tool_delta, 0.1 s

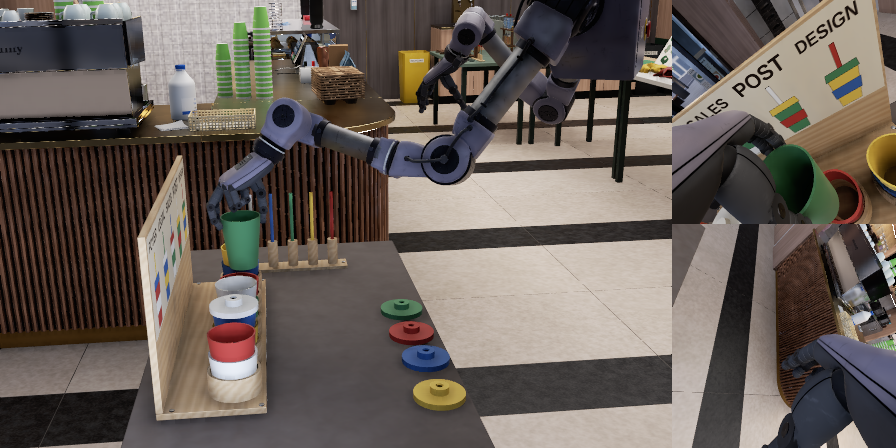R 279 335 2101, 23 95 21, -87 10 49, 96, tips 15 -12 123, 26 105 124, 5 106 125, -16 106 122, -40 102 103. L -200 453 1488, 1 100 0, 96 -1 26, 71, tips 15 -5 125, 24 -90 125, 5 -91 125, -12 -42 56, -28 -40 51. Base. Camera 670, -1 30 95, 100 2 0

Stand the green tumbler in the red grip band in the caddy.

R500500500500500500500 L517492519501500500485t501488500i500507500m500506500r500501500l500500501 B500500500
